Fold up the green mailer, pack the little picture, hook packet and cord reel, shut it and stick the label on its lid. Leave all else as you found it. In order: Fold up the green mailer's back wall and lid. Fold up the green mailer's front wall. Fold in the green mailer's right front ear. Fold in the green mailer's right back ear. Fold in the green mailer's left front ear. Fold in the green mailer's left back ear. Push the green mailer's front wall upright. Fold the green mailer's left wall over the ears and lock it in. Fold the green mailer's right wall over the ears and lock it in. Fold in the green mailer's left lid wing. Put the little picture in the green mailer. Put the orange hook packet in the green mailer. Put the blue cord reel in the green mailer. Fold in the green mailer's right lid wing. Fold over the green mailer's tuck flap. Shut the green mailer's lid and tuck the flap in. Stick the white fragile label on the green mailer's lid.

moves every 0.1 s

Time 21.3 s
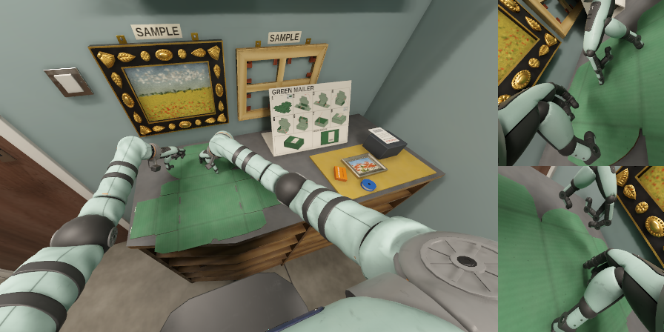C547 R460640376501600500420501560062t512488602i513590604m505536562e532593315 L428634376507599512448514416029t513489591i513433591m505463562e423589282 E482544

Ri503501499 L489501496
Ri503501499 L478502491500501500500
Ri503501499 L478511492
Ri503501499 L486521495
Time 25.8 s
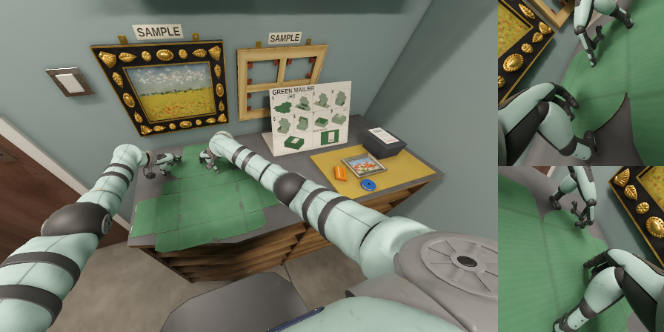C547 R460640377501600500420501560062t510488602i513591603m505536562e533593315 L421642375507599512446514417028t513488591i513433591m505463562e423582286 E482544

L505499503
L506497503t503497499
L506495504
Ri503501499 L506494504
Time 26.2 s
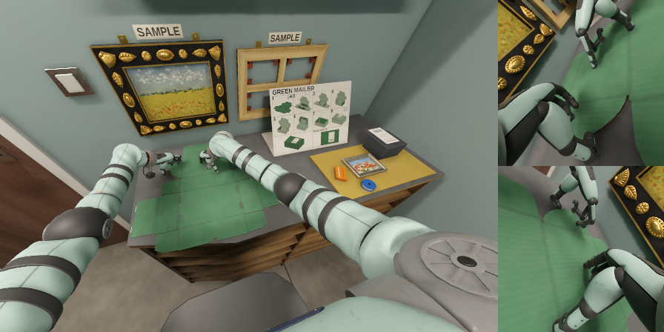C547 R460640377501600500420501560063t510488602i513590603m505536562e533593315 L422641375507599512446514417028t512489591i513433591m505463562e422585284 E482544

Ri503501499 L506494504
Ri503501499
Ri503501499 L505498504t504496497
L505499504
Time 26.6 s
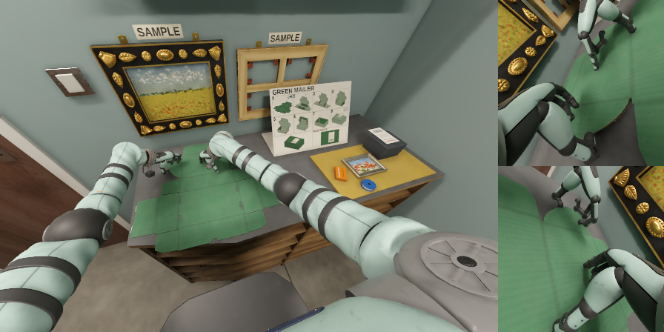C547 R460640377501600500420501560062t510488602i513591603m505536562e533593315 L422640375507599512446514417029t513489591i513433591m505463562e422585284 E482544

Ri503501499
Rt507508502
hold
hold
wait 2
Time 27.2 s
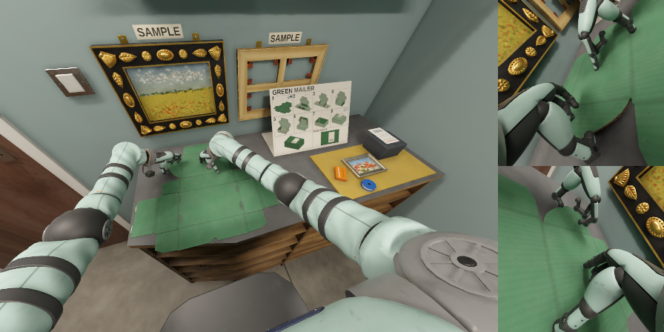C547 R460640377501600500420501560062t511488602i513591603m505536562e533593315 L422640375508599512446514417028t513489590i513433591m505463562e422585284 E482544

hold
hold
Ri503501499
hold
Lt502497498
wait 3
Ri504502499 L507496504
Ri504502499 L509492504
Ri504502499 L511490505
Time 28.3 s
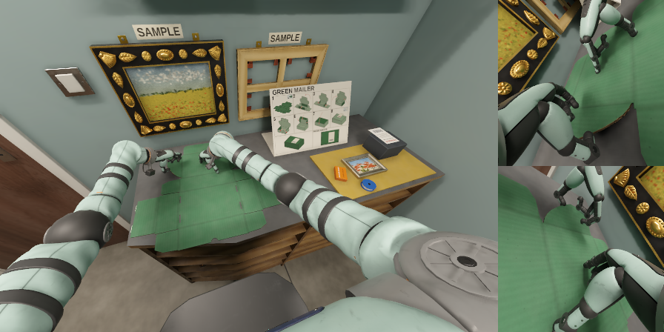C547 R460640377501600500420501560062t511488602i513591603m505536562e533593315 L423638375507599512446514417028t512489590i513433591m505463562e422586283 E482544

Ri504502499 L513489506t503498498
L515489506
L515492506
L511497505
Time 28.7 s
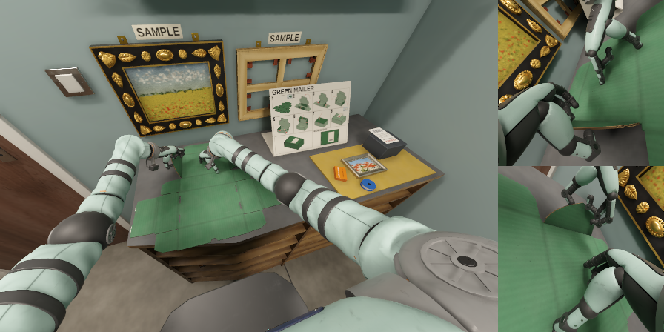C547 R460640376501600500420501560062t511489602i513591603m505536562e532593315 L427633376507599512446514417026t514486590i513433591m505463562e423587283 E482544

Lt501500499
Ri503501499 Lt501501499
Lt500502499
Ri502501499
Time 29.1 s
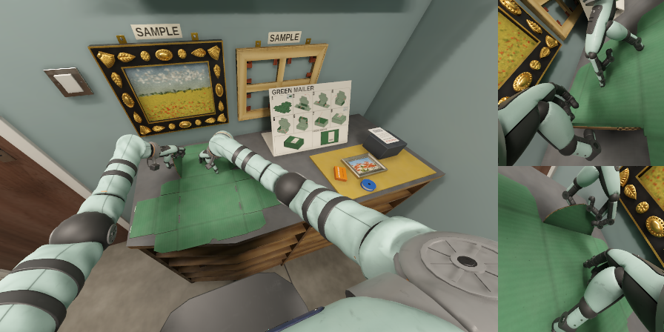C547 R460640376501600500420501560062t512489602i514591603m505536562e532593315 L428633376508599512446514417026t515486590i513433591m505463562e423588283 E482544

Rt506507501i502501499 Lt499503500
Ri502501499 L499500500t499503500
R501506498i502501499 L492495496
R501496497i502501499 L483490491t500503499
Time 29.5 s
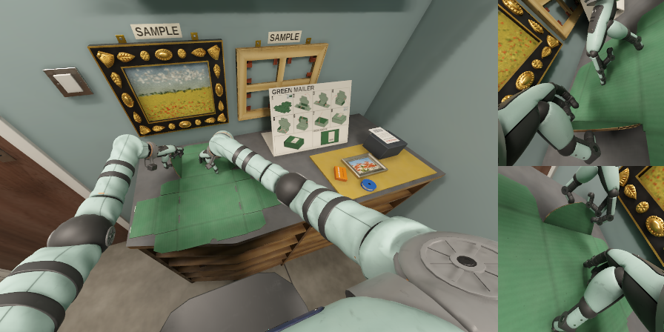C547 R460640376501600500420501560061t512490602i514591603m505536562e533593315 L426632375508599512446514417028t513489590i513433591m505463562e422589281 E482544

R503487481507498500500t505505501 L473494486502500501500
R508481458515496497500t501501501i501501499e537530487 L466502481505501503500t500501500
R513483443518495495500t497496501i498500500 L465504477506502504500
R514489439518494495500t496495501 L466505477506503504500t499500500
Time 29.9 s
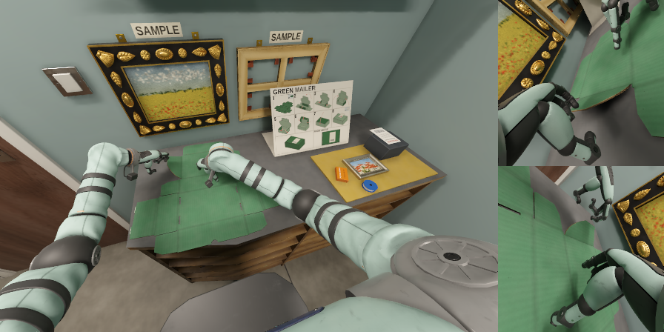C547 R464634358506598521416493554058t516492604i514589604m505536562e546604308 L411633367504598518444517419029t513490591i513433591m505463562e415596272 E482544

R513494441518494495500 L465508479507503504500
R513497443518494494500 L464509481507502504500
R513498443518494494500t499499500 L464509482506502503500
R513498442518494494500 L466508482506502503500
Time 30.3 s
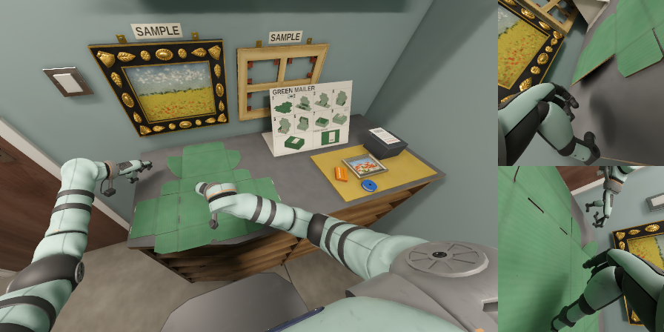C547 R470632334510587548411486543061t513489603i513589604m505536562e556616296 L395637359500596528440522423029t513489591i513433591m505463562e409600264 E482544

R514500441518494494500e514517474 L477505487504501503500
R514503443517495494500e514514477
R511507459512497496500
R506512478506498498500 L502498500
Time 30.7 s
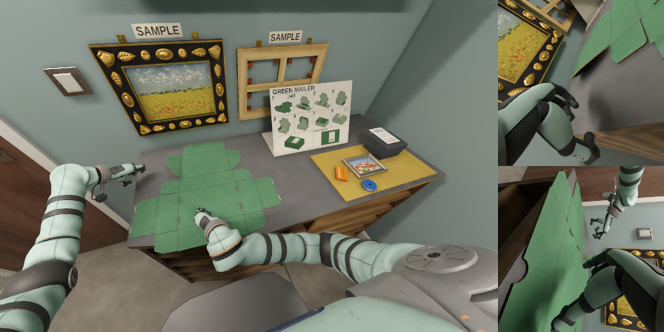C547 R474634315511574566407484534061t513489603i513589604m505536562e561622286 L391638357498595531439523424029t513489591i513433591m505463562e406601262 E482544

R503516491
R502516497
R501510499
hold
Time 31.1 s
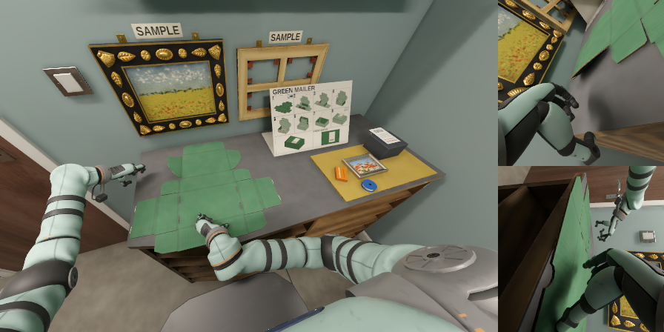C547 R474639313512573567407485534061t507489602i513589604m505536562e563623285 L391638357498595531439523424029t513489591i513433591m505463562e407601262 E482544

R502503501500500500500t506501501
Rt508501501
Rt509501501
Rt510501501
Rt511502501 L502498500
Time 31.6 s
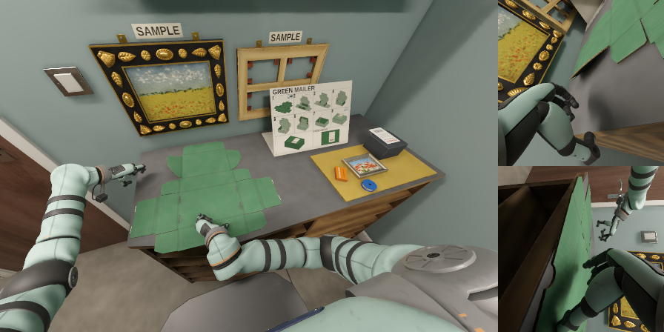C547 R474639313513573567407486534062t507488602i513589604m505536562e562623285 L391638357498595531439523424029t513489591i513433591m505463562e407601263 E482544

Rt512502501 L503497500
Rt513502501 L503497499
Rt514503502
Rt515503502
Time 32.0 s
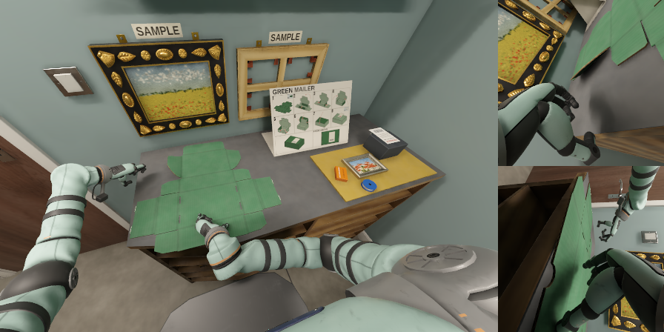C547 R474639313513573567407486534062t508488602i513589604m505536562e562623285 L392637357498595531439523424029t513489591i513433591m505463562e407601262 E482544

R502502501t516503502 L501499500
Rt517503501
Lt511495503i500495502m500500504
Rt518504501 Lt531480502i501476505m499493524
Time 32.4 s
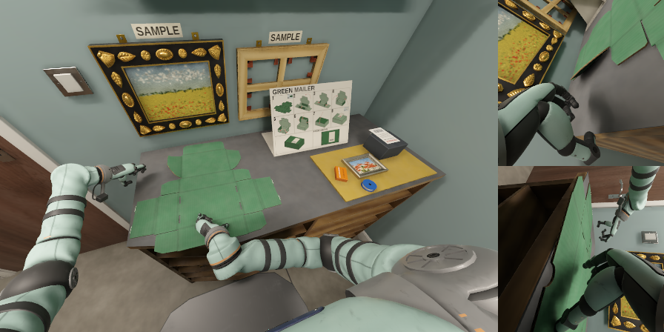C547 R474639313513573567407487534061t509489603i513589604m505536562e562623285 L392638357498595531439523424029t514489591i513432591m505463563e407601262 E482544

Rt519504501 Lt544462494i505459499m498459543
Lt537447480i505456490m498422529
Rt520504501 Lt513443471i507470487m500419504
Rt520504501 Lt493454472i506486490m501445484
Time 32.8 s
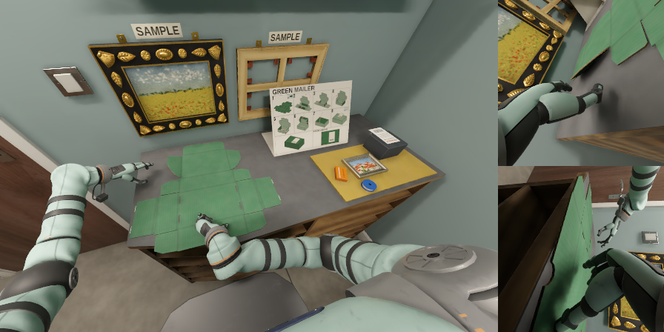C547 R474639313514573567407487533061t509489603i513589604m505536562e562623285 L392638357498595531439523424037t563440578i518385587m503397604e407601262 E482544

Lt485472483i505495495m501479486
Rt520505501 Lt489489494m500491492
L501500500t493496499m500495495
L503512503t496499501i500499499m500496496
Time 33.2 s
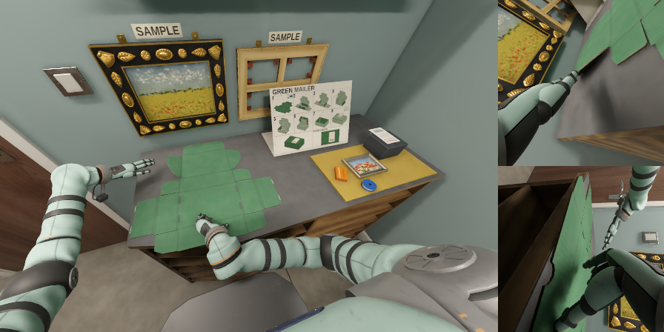C547 R474639313514573567407487533061t510489603i513589604m505536562e562623285 L392638357498595530439523424024t549413562i523380582m504373588e407601262 E482544

L505524506m500498498
L507525507
L511521508
Rt519505501 L523511513
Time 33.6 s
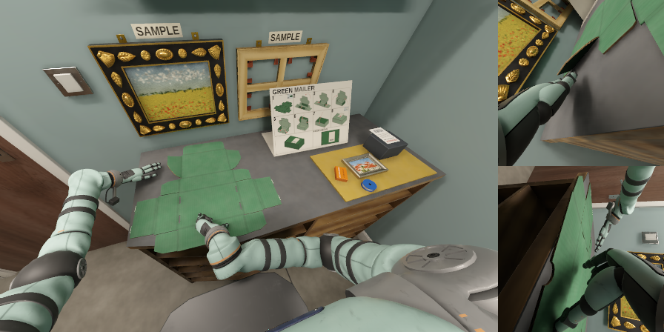C547 R474639313514573567407487533061t510489603i513589604m505536562e562623285 L394648361498595530439523424025t547413562i523379581m504371586e410599267 E482544

L536502517
L540498516
Rt519506501 L539497514
L536496512
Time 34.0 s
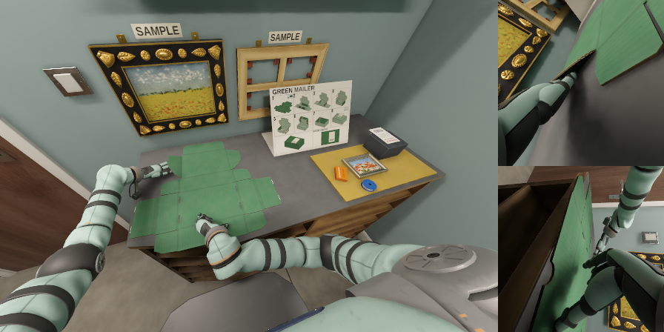C547 R474639313514573567407487533061t510489603i513589604m505536562e562623285 L410649368498595530439523424024t546413562i522380582m504371586e417600270 E482544

L534496509
R501505500499500500500t519506502 L528496506i500499499
R500507500497500495500t518506502 L520496505501501499500
R500509501497501493500 L510494507502503496500i501499498
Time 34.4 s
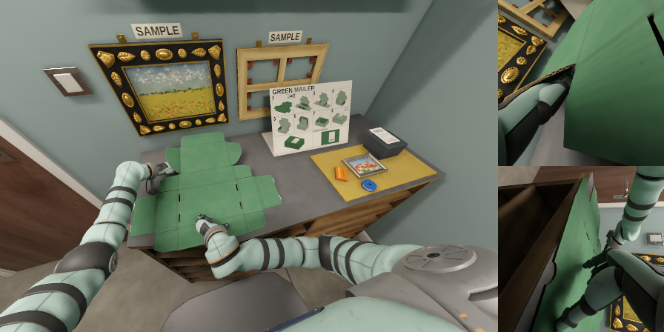C547 R474640313518574565406493533060t509490603i513589604m505536562e560623284 L422648371499595531439524424025t546413562i522379581m504371586e422601272 E482544

R500509500497501493500 L503491508503506494500
L502480504503510493500
R500506500499501499500i504498501 L504470498502514493500i500501500
R501506501499501500500i506497502 L506467490499517494500
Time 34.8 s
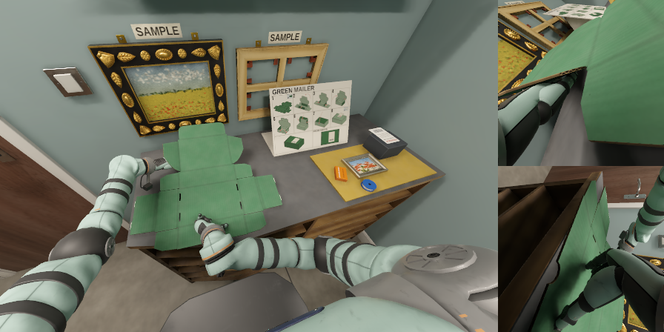C547 R474641313522574564406500533060t510491604i508591602m505536562e557623284 L423643373510594534433532433025t546413562i523379580m504371586e421594277 E482544

Rt518504501 L507469482497518496500i500501501
Rt518503500i507496502 L508476475498518498500
Ri508496503 L511484470499518499500i500499500
Rt519503500i509495503 L511494469499518500500
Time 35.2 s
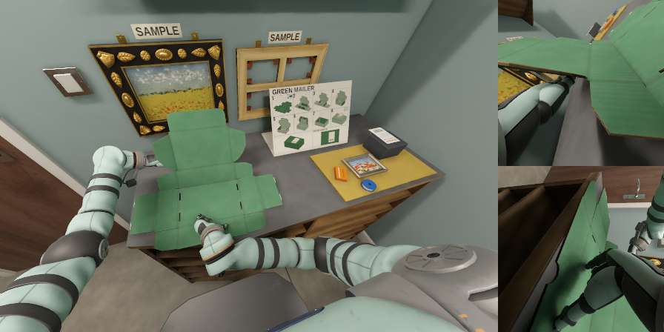C547 R474640313522574564406500533060t511490603i509591602m505536562e558623284 L428630363524593526418534455023t543412563i523380581m504371586e418596274 E482544

Rt520503500i509495503 L511502470499517502500t504501499
L510509475500515503500t505501499
Ri508496502 L509513480502513503500
Ri508496502 L507513484503510504500
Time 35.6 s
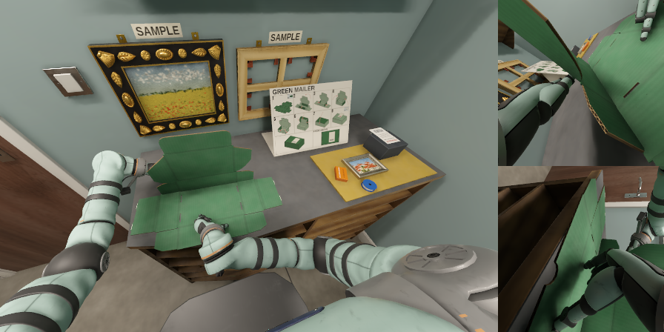C547 R474641313523574563406500534061t512489603i512589604m505536562e557623283 L433634352526594521408531475023t544411562i523379581m504371586e418601270 E482544

L505512487503507505500t506502500
Rt519504501i508496502 L504508489505505507500
R502507499t518504501 L503504490508504509500t506503501
L502501490509503510500t506503501
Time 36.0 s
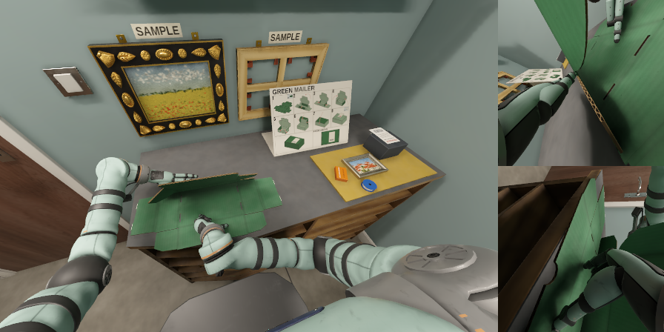C547 R474640313523574563406500534061t512489603i512589604m505536562e557623283 L434638348519595525404524483023t545411561i523379581m504371586e419606265 E482544

L502500491509503510500t507504501
Rt517504501i508495502 L502499493510504510500
L502499495511505510500t507504501
L503500496510504508500t509504501
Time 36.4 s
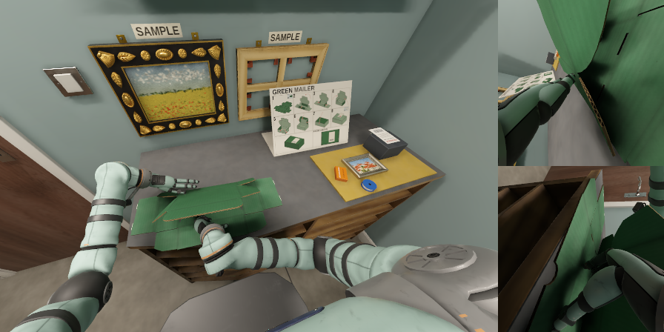C547 R474641314523574563406500534061t512489603i512589604m505536562e557623283 L434637345506592539401510492023t541411562i523379581m504371586e420612259 E482544

L503502496508504506500
L503503497505503505500t513505501
L503503498503501503500t516506501
Lt518507501
